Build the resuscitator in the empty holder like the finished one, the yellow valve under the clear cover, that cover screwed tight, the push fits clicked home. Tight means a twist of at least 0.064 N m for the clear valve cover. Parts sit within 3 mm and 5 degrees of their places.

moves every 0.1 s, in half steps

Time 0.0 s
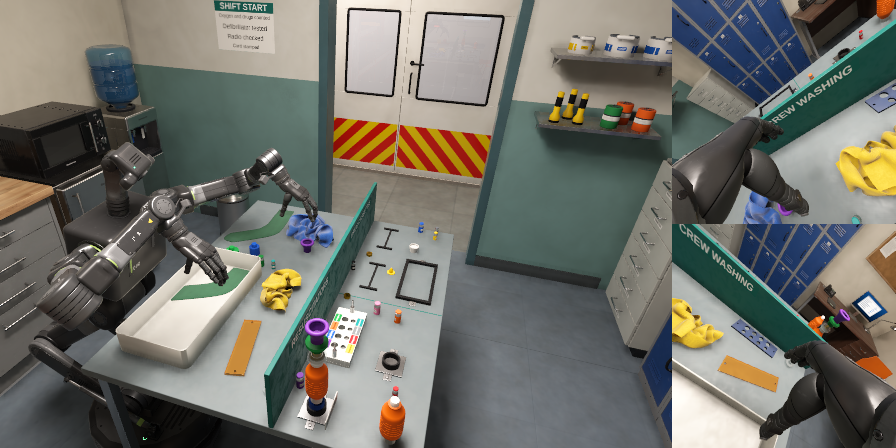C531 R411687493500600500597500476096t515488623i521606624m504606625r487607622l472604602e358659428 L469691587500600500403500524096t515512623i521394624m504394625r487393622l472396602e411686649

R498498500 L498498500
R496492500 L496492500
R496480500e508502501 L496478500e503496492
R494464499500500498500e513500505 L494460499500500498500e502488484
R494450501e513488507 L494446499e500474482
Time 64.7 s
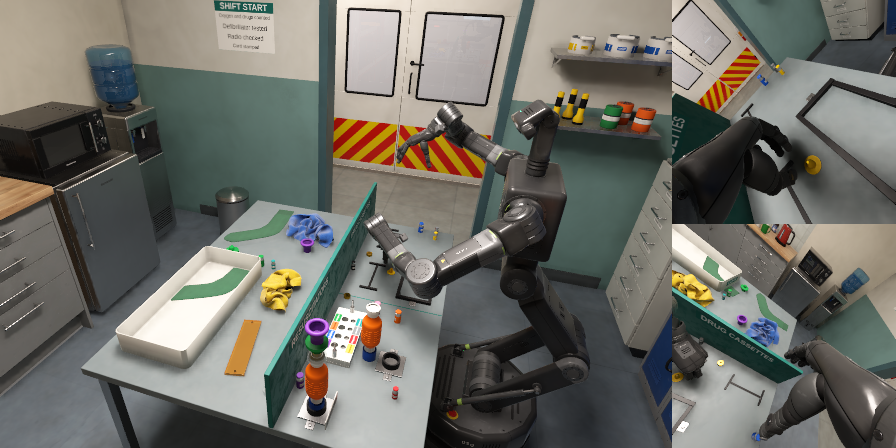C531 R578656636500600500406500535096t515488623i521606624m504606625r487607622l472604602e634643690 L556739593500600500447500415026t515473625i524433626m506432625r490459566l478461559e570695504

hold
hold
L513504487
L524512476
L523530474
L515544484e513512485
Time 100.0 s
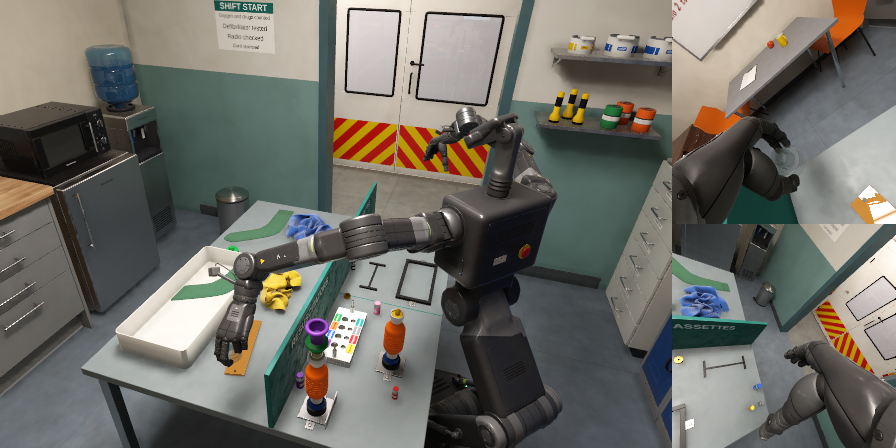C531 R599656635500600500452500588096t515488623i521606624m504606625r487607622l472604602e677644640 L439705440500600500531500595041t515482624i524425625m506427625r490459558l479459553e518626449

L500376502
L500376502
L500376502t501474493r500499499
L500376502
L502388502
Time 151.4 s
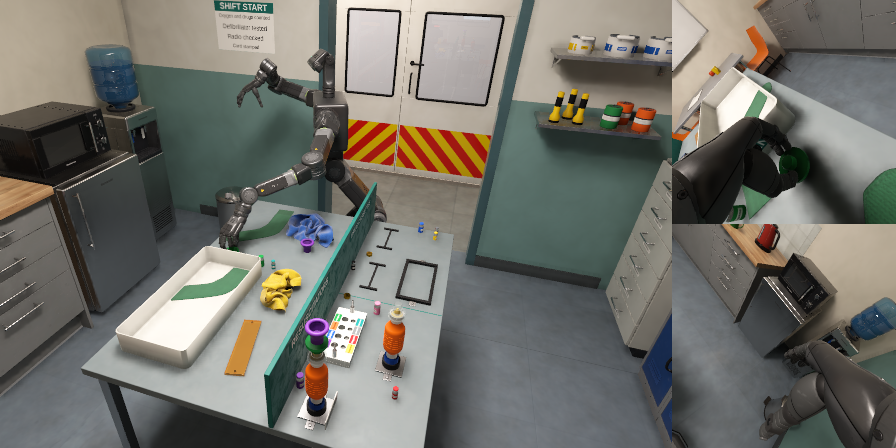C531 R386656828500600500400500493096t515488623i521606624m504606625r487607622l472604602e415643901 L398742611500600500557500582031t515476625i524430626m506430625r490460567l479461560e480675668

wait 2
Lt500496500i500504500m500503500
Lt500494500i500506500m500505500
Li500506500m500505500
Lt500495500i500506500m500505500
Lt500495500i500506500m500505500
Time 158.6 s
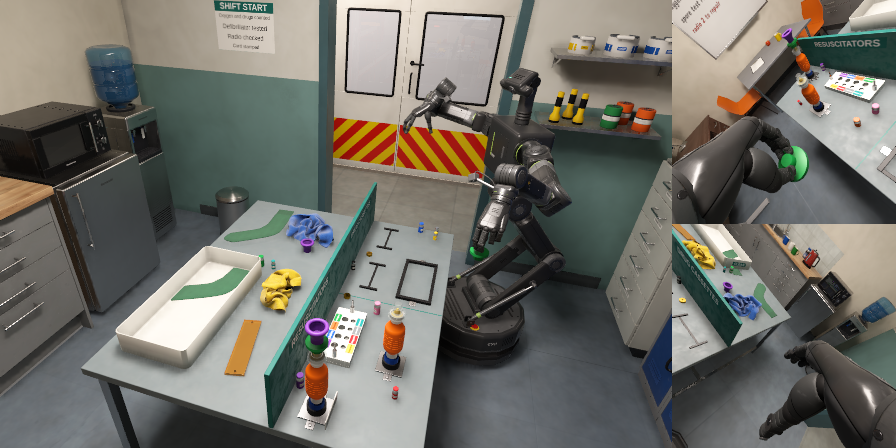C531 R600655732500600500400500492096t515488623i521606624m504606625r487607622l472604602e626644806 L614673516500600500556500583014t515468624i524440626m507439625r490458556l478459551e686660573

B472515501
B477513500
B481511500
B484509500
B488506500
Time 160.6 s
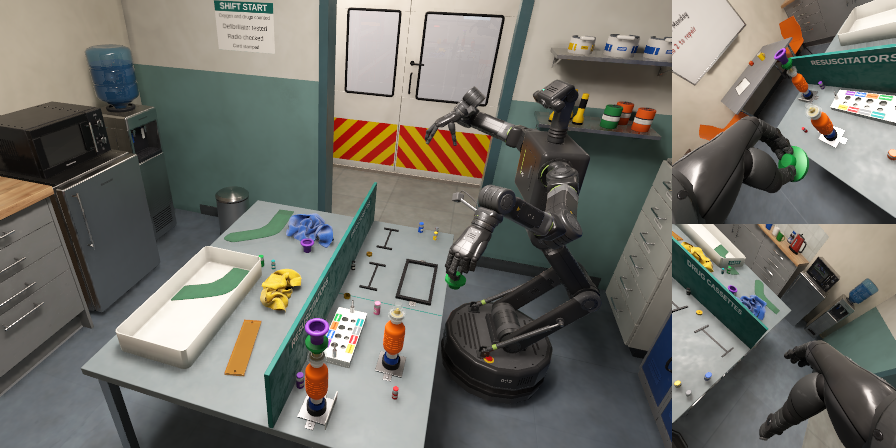C531 R618656695500600500401500515096t515488623i521606624m504606625r487607622l472604602e660643762 L583674481500600500573500568014t515468624i524440626m507439625r490458556l478459551e669660522

B503557466
B503555468
B503551470
B502547473
B502541476
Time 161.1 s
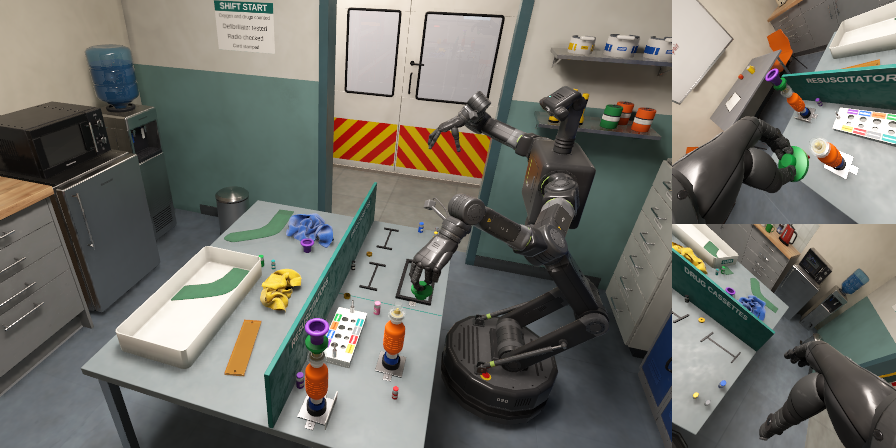C531 R617656678500600500403500526096t515488623i521606624m504606625r487607622l472604602e668644740 L558674470500600500581499559014t515468624i524440626m507439625r490458556l478459551e649660501

B502536479
B501529483
B500522487
B500514491
B500507496
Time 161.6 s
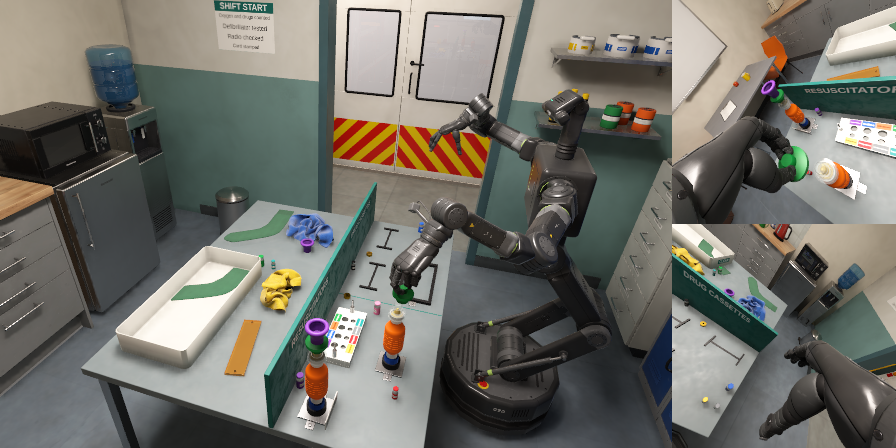C531 R617656671500600500405500531096t515488623i521606624m504606625r487607622l472604602e671644729 L547674466500600500584499555014t515468624i524440626m507439625r490458556l478459551e637660491

hold
hold
L502498502500500502500
hold
hold
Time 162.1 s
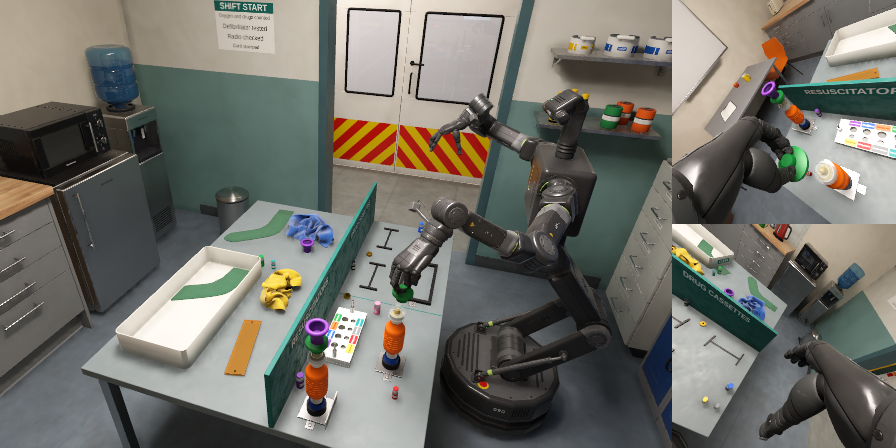C531 R617656672500600500405500531096t515488623i521606624m504606625r487607622l472604602e671644728 L547674466500600500584500555014t515468624i524440626m507439625r490458556l478459551e637660490

hold
hold
L504494502
hold
hold
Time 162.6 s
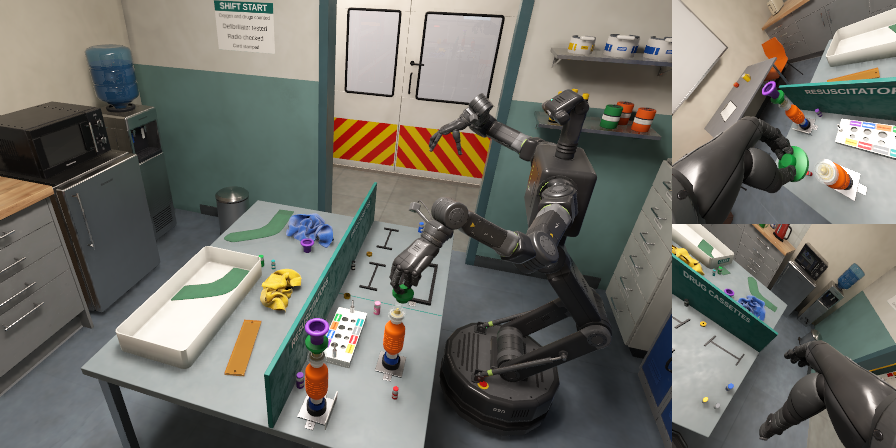C531 R617656672500600500405500531096t515488623i521606624m504606625r487607622l472604602e671643728 L547673466500600500584500555014t515468624i524440626m507439625r490458556l478459551e638660490

L501500512500494500500
L498504524500486500500
L497514532500482500500
L497522532500480500500
L500526522
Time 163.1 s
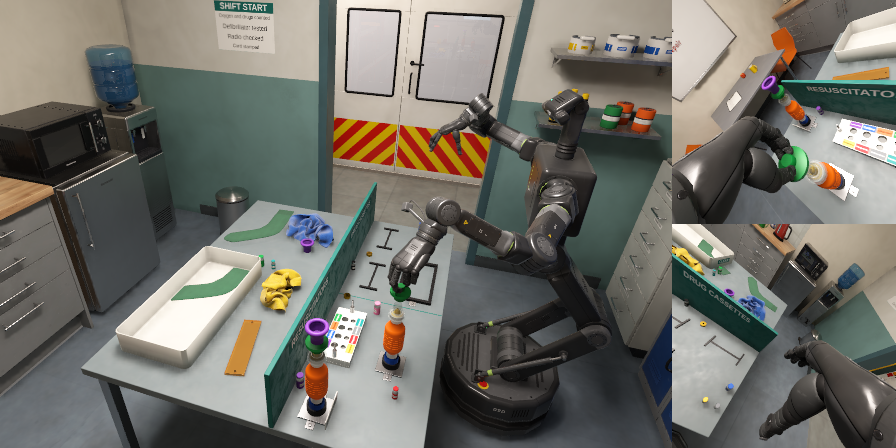C531 R617656672500600500405500531096t515488623i521606624m504606625r487607622l472604602e671643728 L547677472500600500576500565014t515468624i524440626m507439625r490458556l478459551e637661490

L501524512
L502514502
hold
hold
hold
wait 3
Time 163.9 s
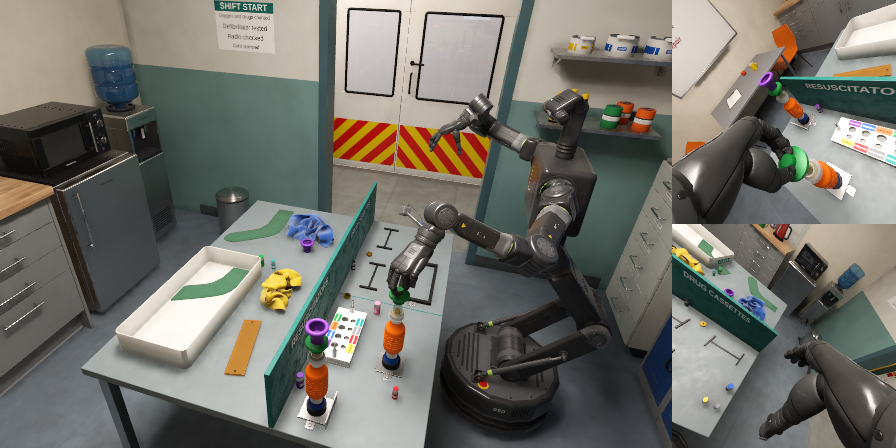C531 R617656671500600500405500531096t515488623i521606624m504606625r487607622l472604602e671643728 L546680472500600500576500565014t515468624i524440626m507439625r490458556l478459551e638662490

L504496502
hold
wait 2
L502498502
L502502504
L502506504
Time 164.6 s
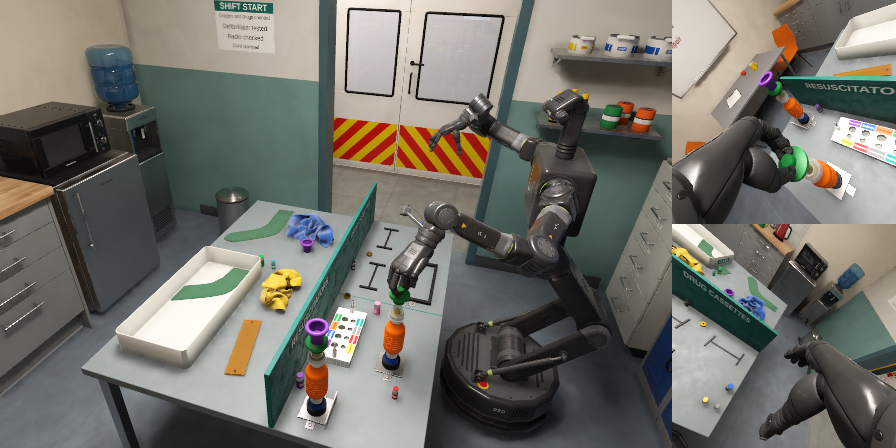C531 R617656671500600500405500531096t515488623i521606624m504606625r487607622l472604602e671643728 L547680472500600500576500565014t515468624i524440626m507439625r490458556l478459551e638663490

L502508504
L502508502
L502508502
L502508502
L502506502
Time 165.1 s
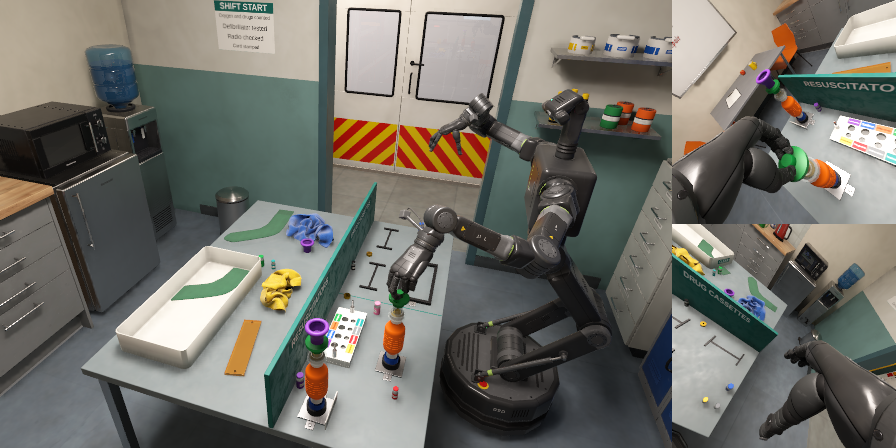C531 R617656671500600500405500531096t515488623i521606624m504606625r487607622l472604602e670643728 L547683473500600500576500565014t515468624i524440626m507439625r490458556l478459551e639663489

L502506502
L502506502500498500500
L502508502
L502508502
L502506502
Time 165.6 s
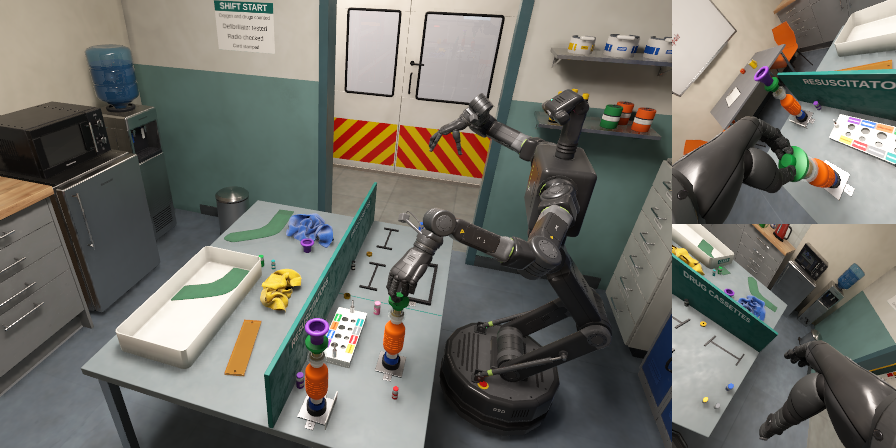C531 R617656671500600500405500531096t515488623i521606624m504606625r487607622l472604602e671643728 L547686473500600500575500566014t515468624i524440626m507439625r490458556l478459551e640664489

hold
hold
L502506502t503475490i498513495m499511495r499499500
L502512502t503472489i497515495m499512495
L502518502
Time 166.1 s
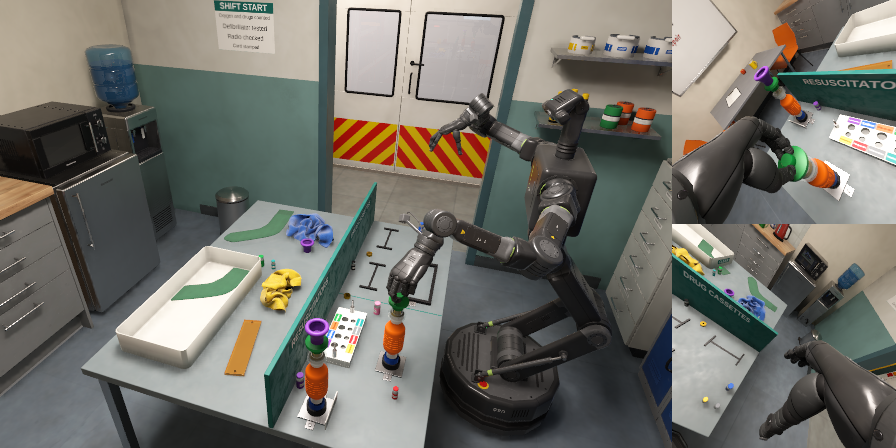C531 R617656672500600500405500531096t515488623i521606624m504606625r487607622l472604602e670643728 L547686473499600500575501566013t515467624i525440625m506439625r490457556l478459551e640664488

L502524502
L500530500t504472489m499513494
L500534500t503472488i497515494
L500536500
hold
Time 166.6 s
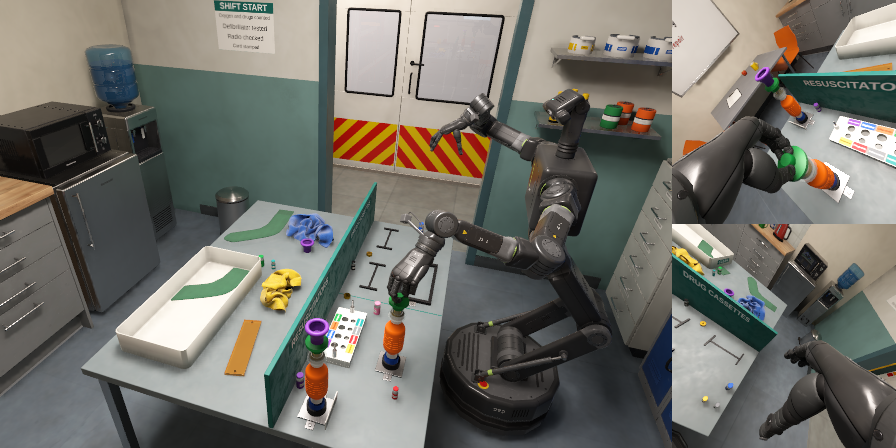C531 R618656672500600500405500531096t515488623i521606624m504606625r487607622l472604602e670643728 L547686473497600500575502566013t515467624i524440625m506439625r490457556l478459551e641664488

hold
L498542500
L498546500
L500546500
hold
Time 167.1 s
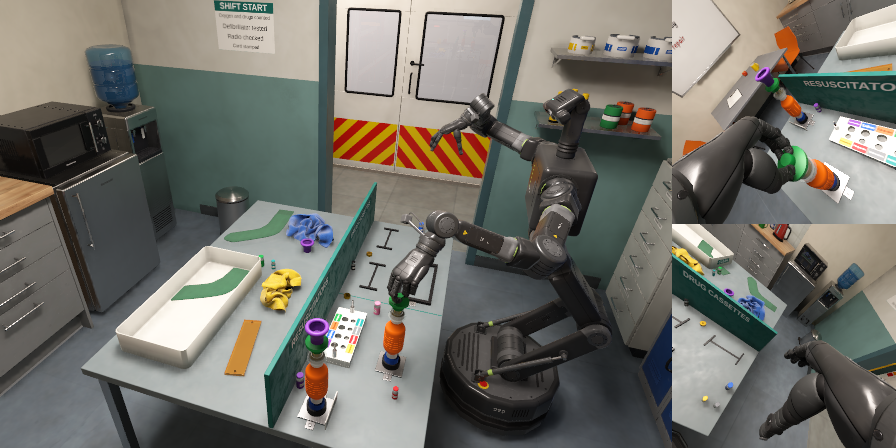C531 R618656672500600500405500531096t515488623i521606624m504606625r487607622l472604602e670643728 L547686473496600500575503566013t515467624i525439625m506439625r490457556l478459551e642664487

hold
hold
L498522498t501486496i498508498m500506498
L498500500t500499500i500501500m500501500
L498494500t500501500i500499500m500499500
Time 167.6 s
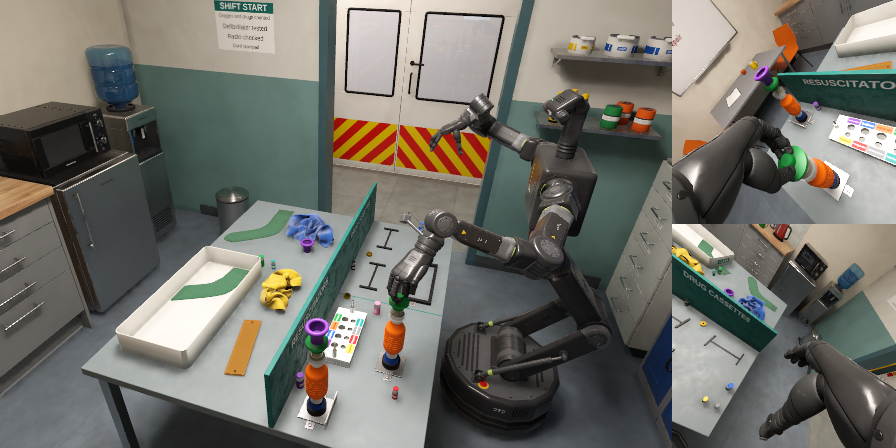C531 R617656671500600500405500531096t515488623i521606624m504606625r487607622l472604602e670643728 L547686473499600500575500566015t515469624i525439626m506439625r490457556l478459551e641664488

L500492500t500501500i500498500m500498500
L502482502t500501500i500498500m500498500
L504470504t500502500i500497500m500497500
L504462504t500508500i500491500m500491500r500502503l500500502
L502462502t500513500i499486500m500486500r501503504l500501503
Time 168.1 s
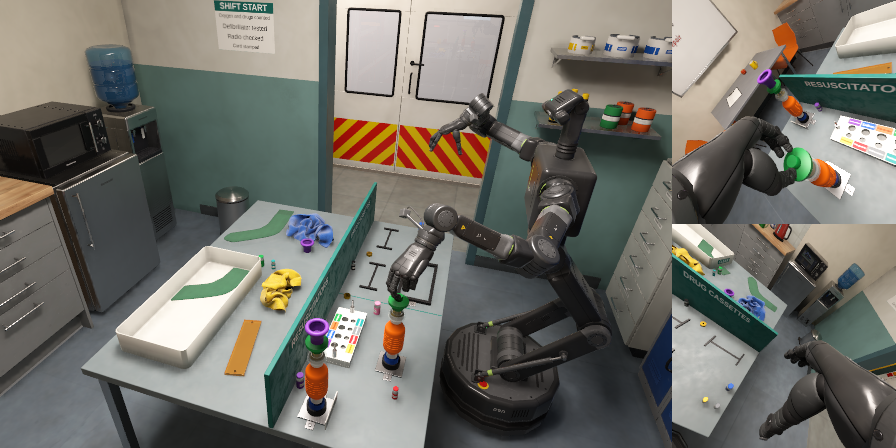C531 R617656672500600500405500531096t515488623i521606624m504606625r487607622l472604602e671643728 L547681473500600500575500566027t515474624i525432626m506432625r490458557l478459552e639663489

L500464502t500517500i499483500m500483500r500502506l501503504
L502466502t500517500i499483500m500483500l501502505
L502476502m500489500r500500503l500500503
Lr500500502l500500503
Lr500500502
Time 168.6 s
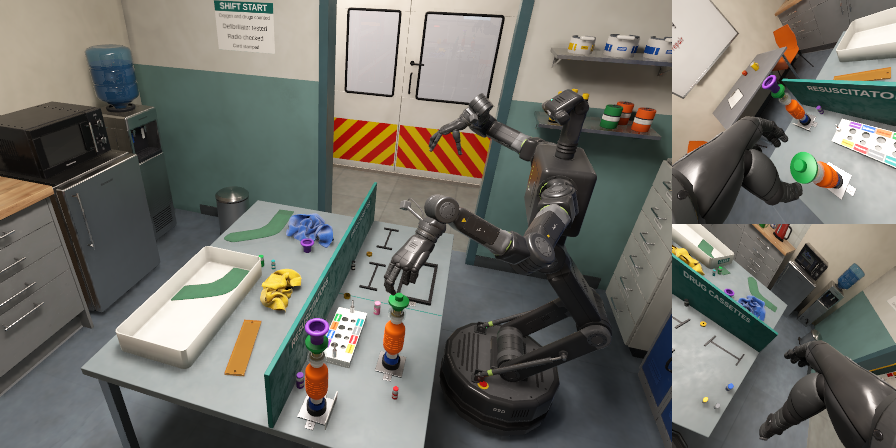C531 R617656671500600500405500531096t515488623i521606624m504606625r487607622l472604602e670643728 L547676473500600500575500566065t515493624i524413626m506413625r490460564l478461558e636662491

Lr500500502l501501502
Lr500500502
Lr500500502 B500501498
B500504492
B499508484
B499512475
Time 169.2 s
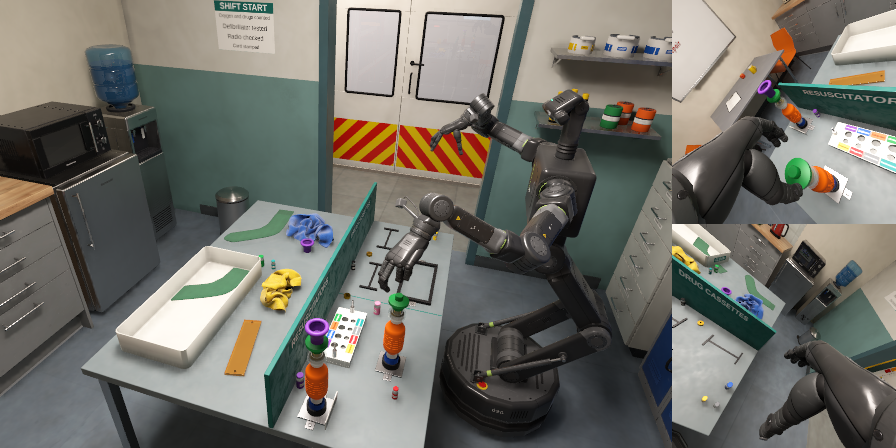C531 R618656673500600500406500534096t515488623i521606624m504606625r487607622l472604602e673643727 L542676476500600500577500563066t515493624i524413626m506413625r490460566l479461559e633662491

B499516466
B498520458
B498524451
B498527444
B499530436
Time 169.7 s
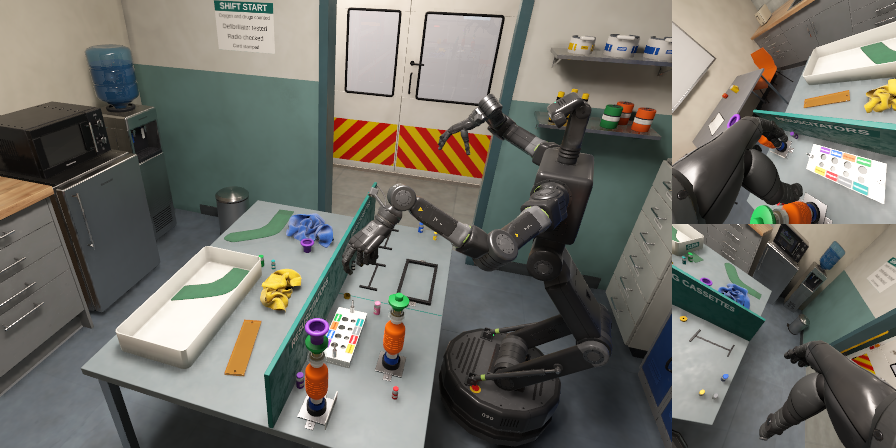C531 R627656675500600500412500548096t515488623i521606624m504606625r487607622l472604602e689643720 L521676492500600500586500551066t515493624i524413626m506413625r490460566l479461559e612662494

B499533431
B499535427
B498537423
B498538419
B498539419
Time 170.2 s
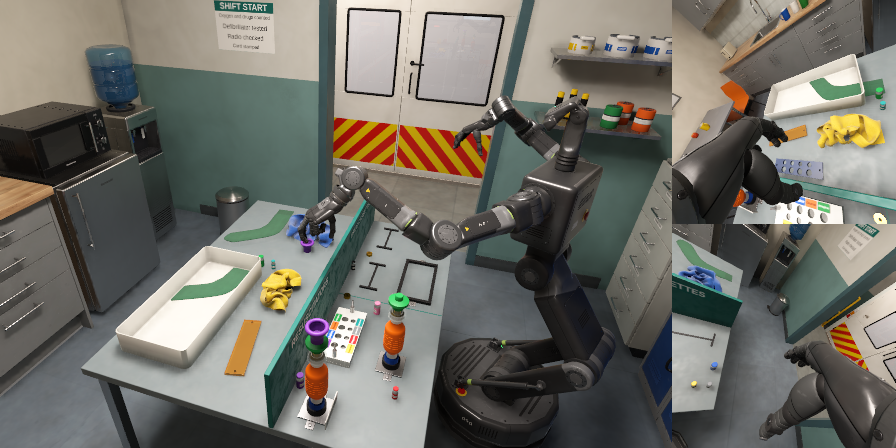C531 R643656676500600500431500572096t515488623i521606624m504606625r487607622l472604602e714643703 L487676534500600501597500523066t515493624i524413626m506413625r490460566l479461559e578662506

B499540416
B499540416
B499540417
B499540418
B499537422
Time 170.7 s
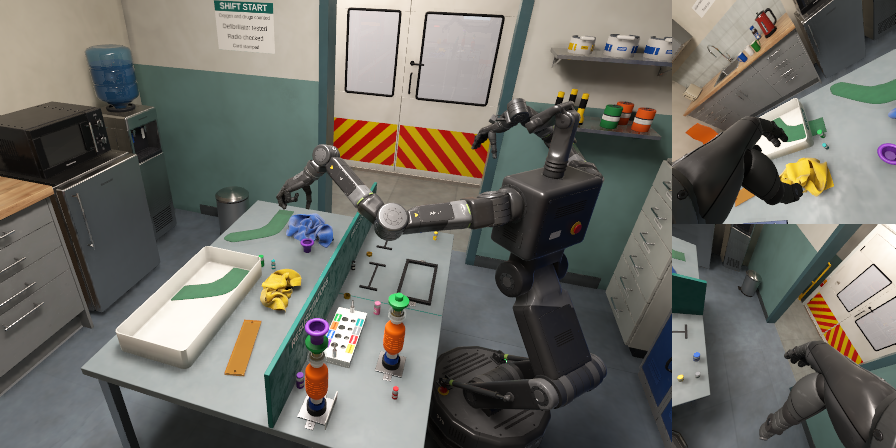C531 R657656673500600500453500588096t515488623i521606624m504606625r487607622l472604602e735643676 L468676580500600500600500495066t515493624i524413626m506413625r490460566l479461559e545662530

B498535426
B498534430
B498531435
B499528441
B499525448
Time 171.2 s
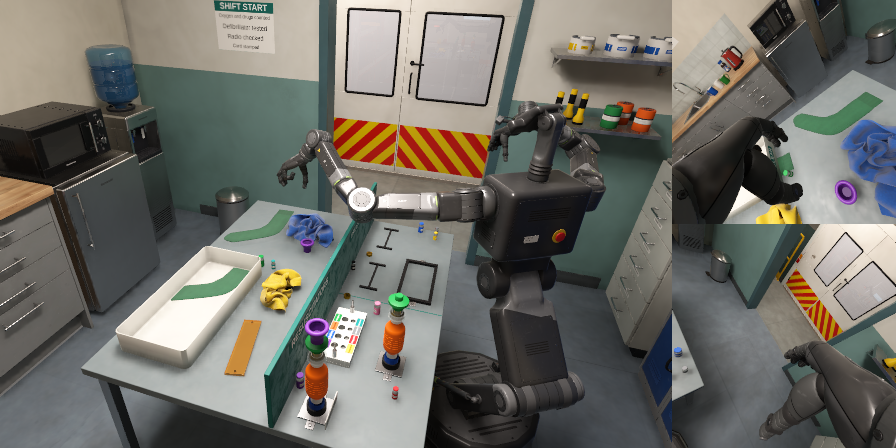C531 R670656666500600500479500598096t515488623i521606624m504606625r487607622l472604602e746644650 L463676627500600500595500468066t515493624i524413626m506413625r490460566l479461559e525662557

B499522454
B498518462
B498514470
B499510480
B500505489
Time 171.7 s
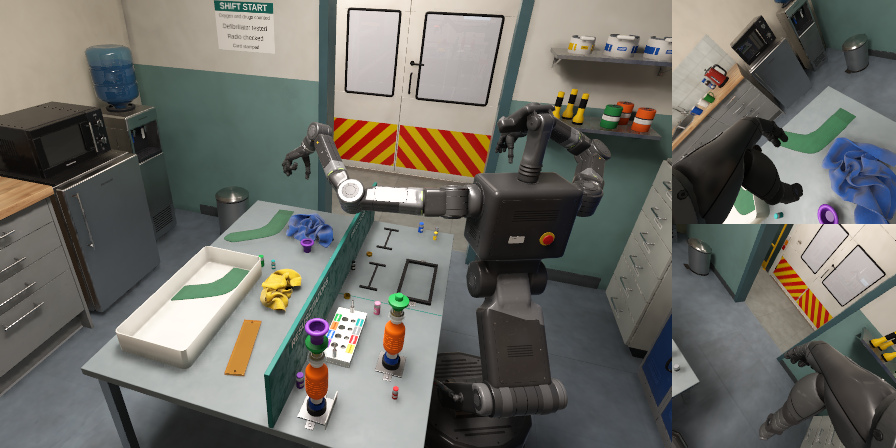C531 R675656662500600500490500599096t515488623i521606624m504606625r487607622l472604602e749644635 L465676647500600500590500457066t515493624i524413626m506413625r490460566l479461559e517662572

hold
hold
hold
hold
hold
